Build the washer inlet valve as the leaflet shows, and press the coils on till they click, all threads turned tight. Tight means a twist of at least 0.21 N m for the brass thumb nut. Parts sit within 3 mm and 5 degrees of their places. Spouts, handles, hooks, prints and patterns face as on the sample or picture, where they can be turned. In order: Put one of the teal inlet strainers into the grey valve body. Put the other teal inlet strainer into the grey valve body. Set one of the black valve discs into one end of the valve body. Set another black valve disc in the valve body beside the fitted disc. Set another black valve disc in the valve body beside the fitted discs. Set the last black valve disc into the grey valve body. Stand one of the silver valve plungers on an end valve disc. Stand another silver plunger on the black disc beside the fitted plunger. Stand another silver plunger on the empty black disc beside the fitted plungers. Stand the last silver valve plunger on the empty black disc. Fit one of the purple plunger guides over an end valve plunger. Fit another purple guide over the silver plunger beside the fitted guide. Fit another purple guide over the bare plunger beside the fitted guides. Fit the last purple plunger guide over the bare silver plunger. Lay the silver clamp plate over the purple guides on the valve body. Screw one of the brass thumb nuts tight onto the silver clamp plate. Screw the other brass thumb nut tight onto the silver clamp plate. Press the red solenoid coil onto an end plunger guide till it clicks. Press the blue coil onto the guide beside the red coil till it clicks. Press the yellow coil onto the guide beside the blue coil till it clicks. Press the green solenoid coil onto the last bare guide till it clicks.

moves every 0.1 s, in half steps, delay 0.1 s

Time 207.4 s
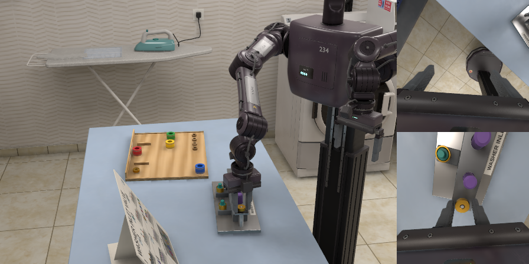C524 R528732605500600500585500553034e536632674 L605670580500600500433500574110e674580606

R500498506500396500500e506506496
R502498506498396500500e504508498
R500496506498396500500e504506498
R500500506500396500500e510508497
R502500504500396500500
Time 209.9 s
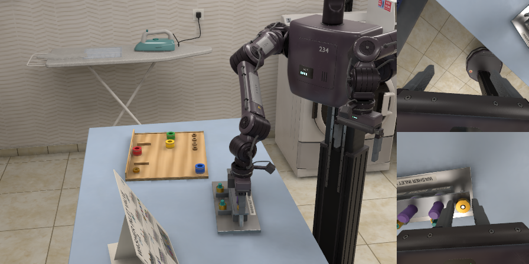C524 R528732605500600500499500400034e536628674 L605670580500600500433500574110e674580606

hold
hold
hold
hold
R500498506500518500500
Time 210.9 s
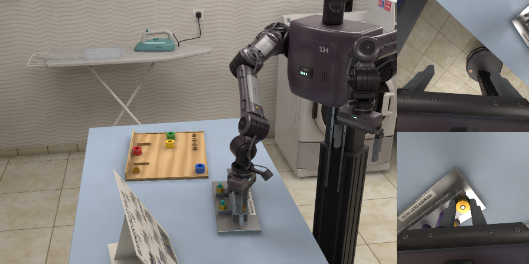C524 R528732605500600500434500425027e536633674 L605670580500600500433500574110e674580606

R502498506500604500500
R502498508498604500500
R502498508498604500500
R502498508500604500500
R502498508500604500500
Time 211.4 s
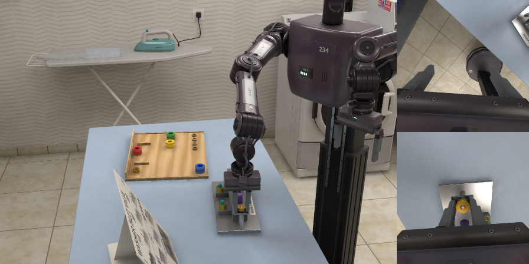C524 R528732605500600500401500515027e536638675 L605670580500600500433500574110e674580606

R504498508500604500500e512508493
R504498508500604500500e508500496
R504498508500604500500e510502495
R504498508500604500500e512504493
R504498508500604500500e512502493
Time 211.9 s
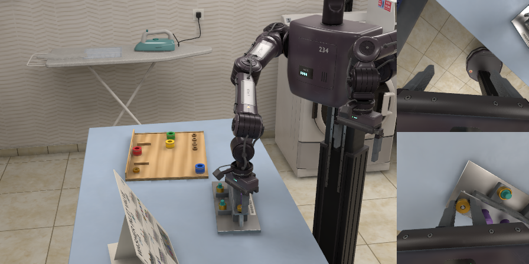C524 R527732605500600500460500591027e536639675 L605670580500600500433500574110e674581606

R506498506500604500500e514504493
R506498506500602500500
R506498506500604500500e512504495
R506498506500604500500
R504498504500604500500e512498495
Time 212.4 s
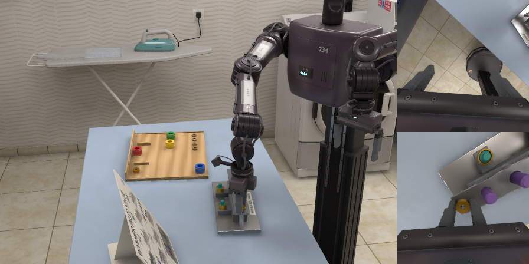C524 R528732605500600500555500584027e536640675 L605670580500600500433500574110e674581606

R504498504500604500500
R504498504498604500500e506504496
R504498504498606500500e504502498
R504498504498604500500e506502496
R504498504498604500500e506502494
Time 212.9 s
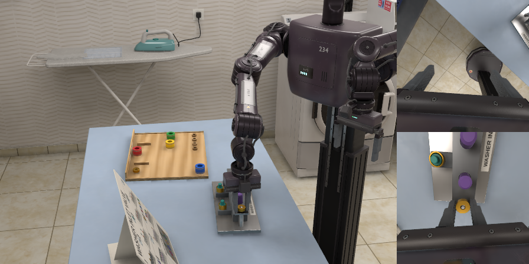C524 R528732605500600500600500499027e536639675 L605670580500600500433500574110e674580606

R502498502498604500500e506500494
R502498502498604500500
R502498504498598500500e508510496
R502498504500586500500
R500498504500560500500
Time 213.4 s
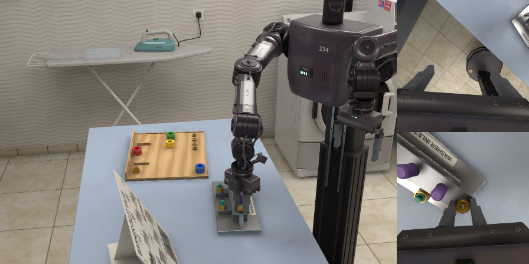C524 R528732605500600500559500419027e537641675 L605669580500600500433500574110e674580606

hold
R500498504500506502500
hold
hold
R500498504498498500510
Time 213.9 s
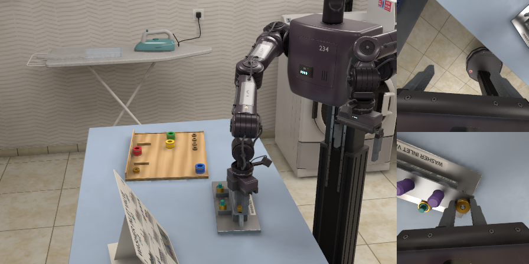C524 R528732605500600500549500413027e538641675 L605669580500600500433500574110e674580606

R500498504498498500507
hold
hold
R500498508500484500500
R502496508500454500500e502492496
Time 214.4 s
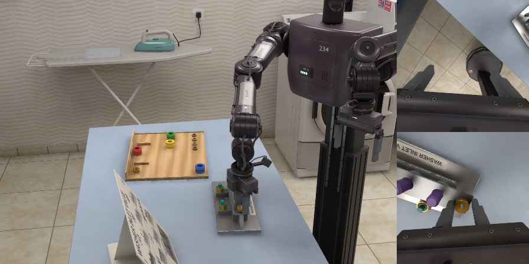C524 R528732605500600500553500415034e537641675 L605670580500600500432500574110e674580606

R502496506500426500500
R500496508500408500500
R502496506498398500500
R500498506500396500500
R502500506500396500500
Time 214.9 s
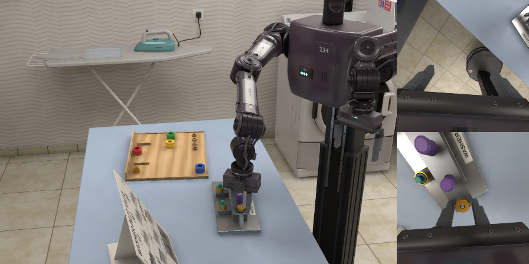C524 R528732605500600500599500485034e536637675 L605670580500600500433500574110e674581606

R504498506498396500500
R500498508500396500500
R500496506500396500500
R502496504500396500500e510494493
R502498506500396500500e508502494
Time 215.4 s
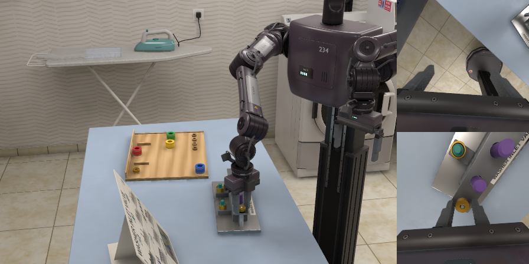C524 R528732605500600501565499576034e536632674 L605670580500600500433500574110e674581607

R502500506498396500500e504506498
R500498504498396500500e506506498
R500500506500398500500e510508497
R502498506500396500500e508506496
R500496504500396500500e508504494
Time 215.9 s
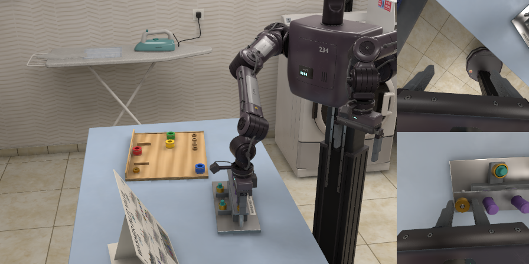C524 R528732605500600500472500596034e535633675 L605670580500600500433500574110e674581606

R500498504500396500500e510504495
R502498504498394500500e506506496
R500496506498396500500e504506498
R500500508500396500500e508508496
R502500506500396500500e508508496
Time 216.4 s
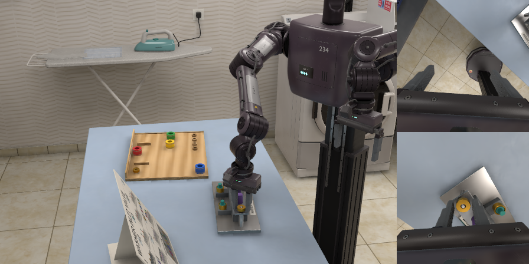C524 R528732605500600500404500529034e535633675 L605670580500600500433500574110e674580606

R502498504500396500500
R500496506500396500500e506502496
R502496504500394500500e508508496
R500500506500396500500e508508494
R500498506500396500500e508506496
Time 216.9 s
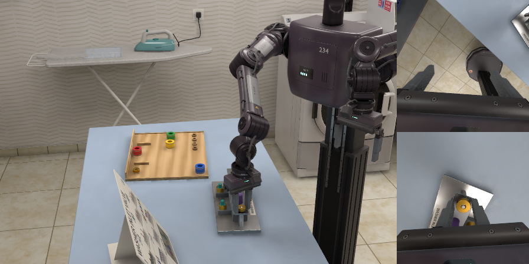C524 R528732605500600500424500435034e536632674 L605669580500600500433500574110e674581607

R500498506500396500500e508504496
R502498504500402498500
R502498504500414498500
R502498506500442500500
R502498506498474500500
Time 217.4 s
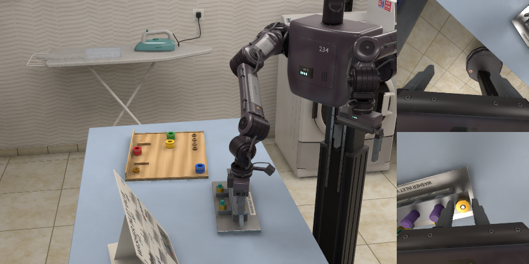C524 R528732605500600500496500400034e536630674 L605670580500600500433500574110e674580606

hold
R498498504500500500500
R500498504500500500482
hold
hold
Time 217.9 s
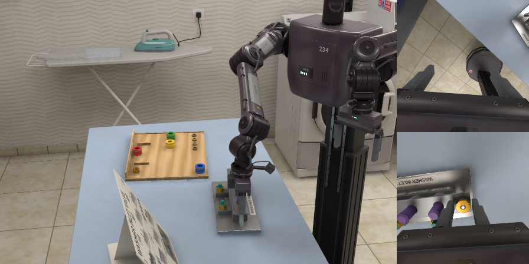C524 R528732605500600500499500400034e535629674 L605670580500600500433500574110e674580606

hold
hold
hold
R500498506500518500500
R500498506500548500500
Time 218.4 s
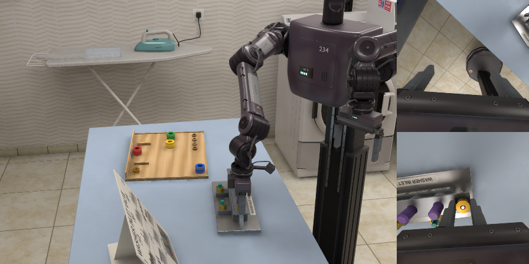C524 R528732605500600500494500400027e535630674 L605670580500600500433500574110e674580606

R500498506500576500500
R500498506500594500500
R500498506500604500500
R502498506500606500500
R502498506500606500500
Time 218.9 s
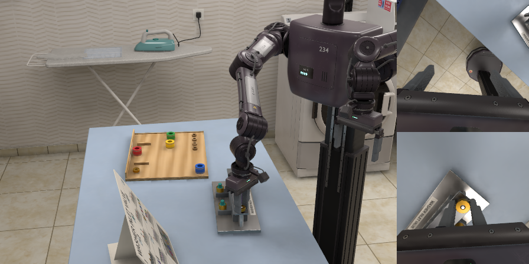C524 R528732605500600500425500433027e535634675 L605670580500600500433500574110e674580606

R502498508500606500500
R502498508500606500500
R502498508500606500500
R502498508500606500500e514510493
R504498508500608500500e512504493
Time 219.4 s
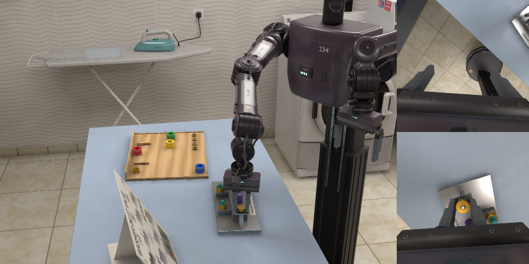C524 R528732605500600500408500538027e536639675 L605670580500600500433500574110e674580606

R504498508500608500500e510504495
R504498508500606500500e510504495
R504498508500606500500e510502495
R504498506500606500500e514502497
R504498506500606500500e514502495
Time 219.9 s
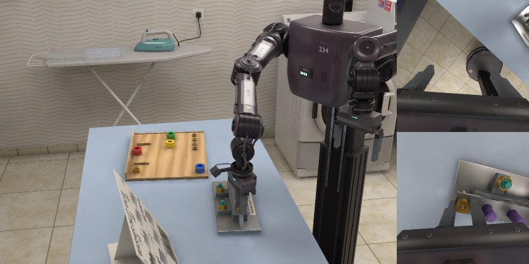C524 R528732605500600500485500599027e536639675 L605670580500600500433500574110e674581606

R504498506500606500500
R504498506500608500500e510502497
R504498506500608500500
R504498504500608500500e510500497
R502498506498608500500
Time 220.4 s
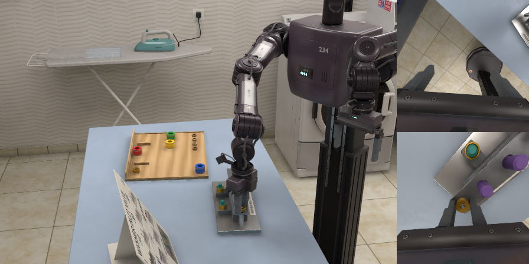C524 R528732605500600500576500565027e537639675 L606670580500600500433500574110e674581607

R502498508500602500500e508502498
R502498508500590498500e514502495
R504498506500564500500e514504495
R502498508500530500500
R502498508500508500500
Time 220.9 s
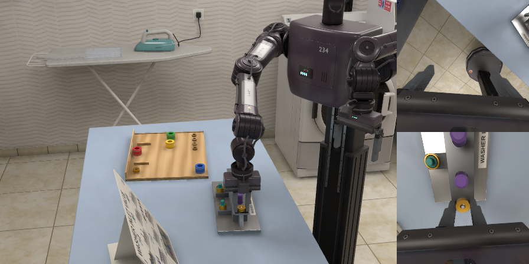C524 R528732605500600500600500505027e536639675 L605670580500600500433500574110e674581607

hold
hold
R502498506500522500500
R502498506500540500500
R502498508500532500500
hold
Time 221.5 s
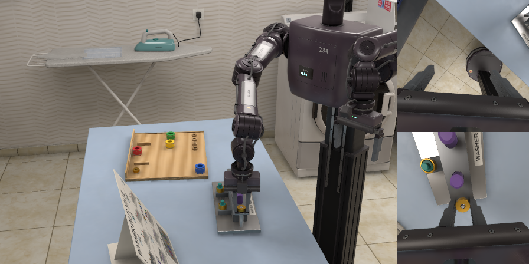C524 R528732605500600500599500488027e537640675 L605670580500600500433500574110e674581607

hold
R504498508500502500510
R504498508500502500507
hold
hold
hold
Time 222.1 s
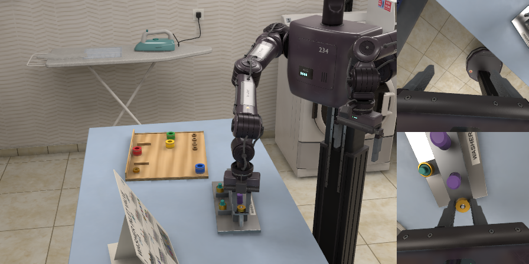C524 R528732605500600500599500486037e536640675 L605670580500600500433500574110e674581607

hold
R500494506
R500480506e500484498
R497462510498500500505e482470503
R480450525498494500500e453456521
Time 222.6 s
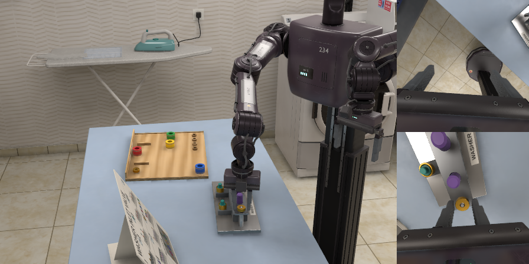C524 R528728605500600500599500485034e534637676 L605670580500600500433500574110e674580606

R459446546500486500500e436448536
R442458567500480500500
R431474574500476498500
R427490578502474498500
R425496578500472500500
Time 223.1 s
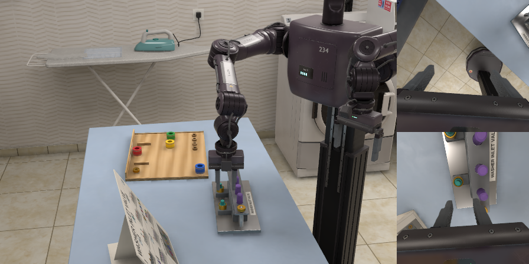C524 R512719621500600500600500504039e513626692 L605669580500600500433500574110e674581606

R427500578500470500500
R427504578500470500500e462482558
R425506576500470500500
R425510578500468500500
R427514578500468500500
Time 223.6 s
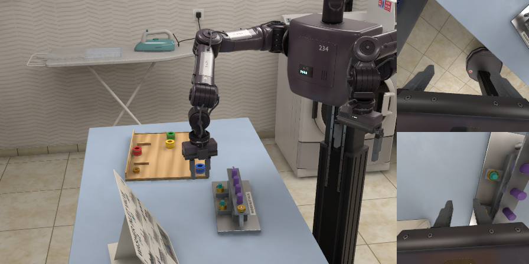C524 R491721642500600500594500534039e502622710 L605670580500600500433500574110e674580606

R425512576500468500500
R427514576500468500500
R427516576500468500500
R427518576500466502500
R427518574500466502500
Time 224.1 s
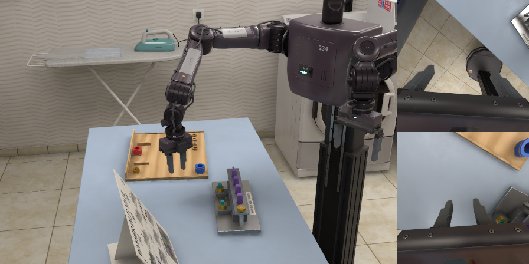C524 R470726662500600500579500561039e497622724 L605670580500600500433500574110e674580606

R429520574500468500500
R427522576500470500500e492526526
R427524574500472500500e495534520
R429524574500472500500e497534512 Le492500500
R430522572500472502500e500532500
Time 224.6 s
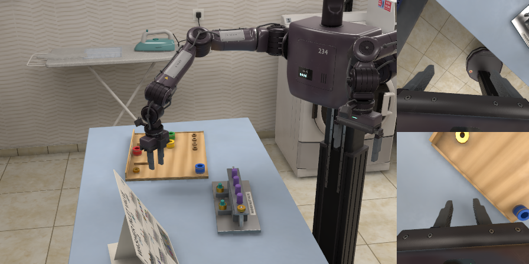C524 R450732683501600500558500581039e496628732 L605669580500600500433500574110e674581607

R432528572500474502500e503540488
R436534568500478502500e505550476
R442530561500482500500e515556457
R459526544e519556451
R478520527500496502500e516546461
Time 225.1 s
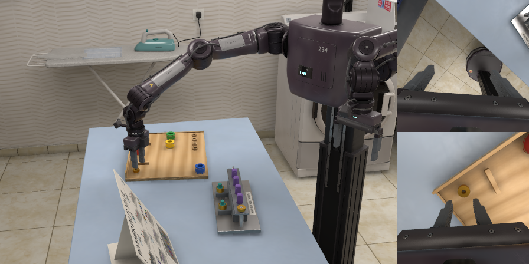C524 R433741699501600500543500590039e498640726 L605669580500600500433500574110e674581606

R491510513e512528475
Re507512486
hold
hold
hold
hold
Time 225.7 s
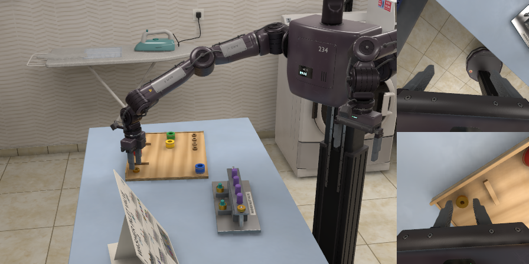C524 R431743701500600500542500591039e499643723 L605669580500600500433500574110e674581606

R508496500
R510494499
hold
R508498502
hold
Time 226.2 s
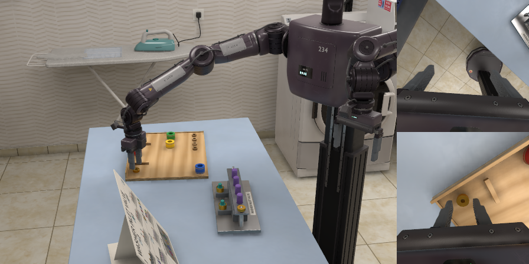C524 R432742700500600500542500591039e498642724 L605669580500600500433500574110e674581606

R506498502
hold
R506504502
R506512502
R506522502
R504526502
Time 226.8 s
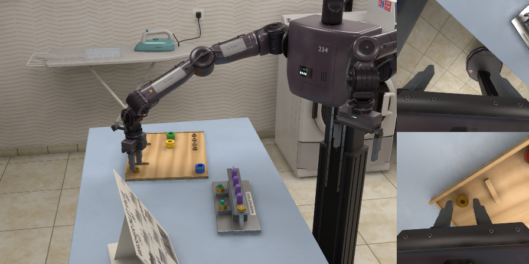C524 R432745700500600500542500591039e500646722 L605669580500600500433500574110e674581606

R506518502
hold
hold
R506496502500500500477
hold
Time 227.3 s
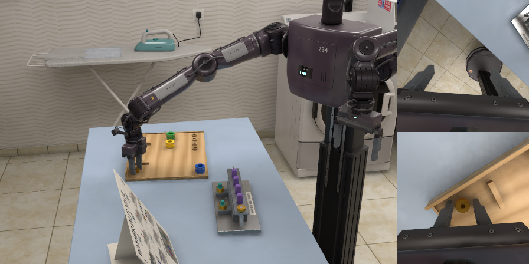C524 R432748700500600500542500591039e501649720 L605669580500600500433500574110e674581606

hold
hold
hold
hold
hold
R506484502
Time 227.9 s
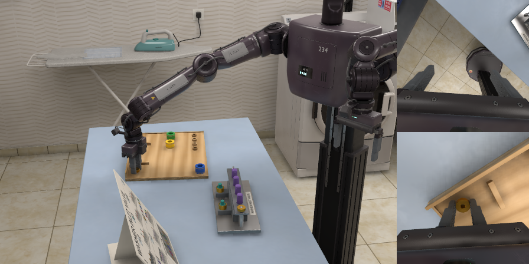C524 R432748700500600500542500591027e501649720 L605669580500600500433500574110e674581606

R510470503
R530464498500498500500
R553460491500492500500
R569458484500486500500
R584462477498482498500
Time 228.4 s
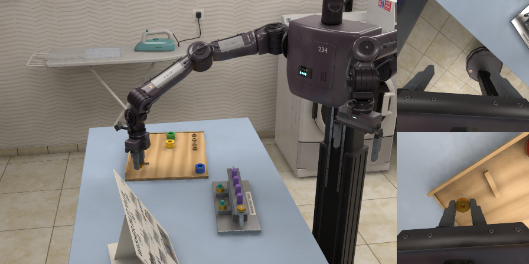C524 R438740698500600500539500592027e496636737 L605669580500600500433500574110e674581606

R594466472498478498500
R598470472500476500500
R598472472500474500500
R598474472500472498500
R598476472500474498500
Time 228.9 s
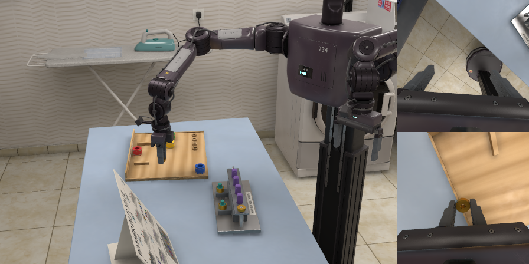C524 R464731691499600500517500599027e496629751 L605669580500600500433500574110e674580606

R598478472500474498500
R598480472500472498500
R598482472500472500500
R598482472500474500500
R598484472500474498500
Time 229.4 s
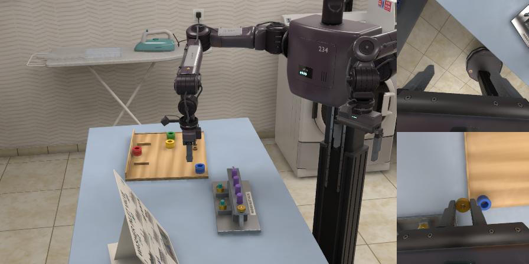C524 R490726683500600500491500600027e495628750 L605669580500600500433500574110e674580606

R598486474500476498500
R600488472500476500500
R596494472500478500500
R590500475500482500500
R571506480500488500500e501504452
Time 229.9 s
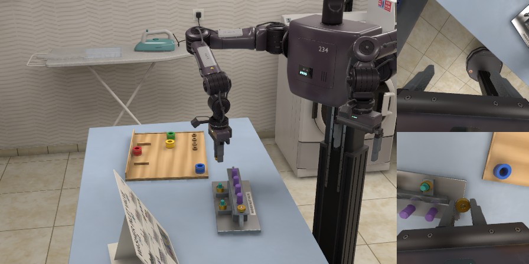C524 R517724675500600500469500595027e495629738 L605669580500600500433500574110e674580606

R547512489e502506464
R524514495500484498500e501504480
R508508500500458498500
R500500502500432500500
R500498502498414500500
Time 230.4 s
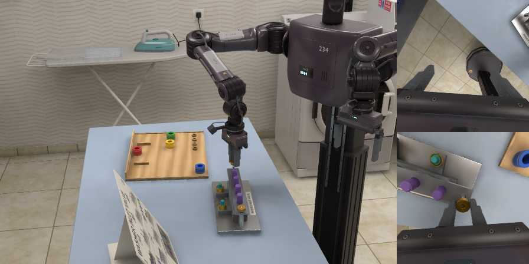C524 R526726672500600501446500584027e495629733 L605670580500600500433500574110e674580606

R502498502498406500500
R500498504500404500500e500484492
R500498502500404500500
R500498502500404500500
R502498504500404500500
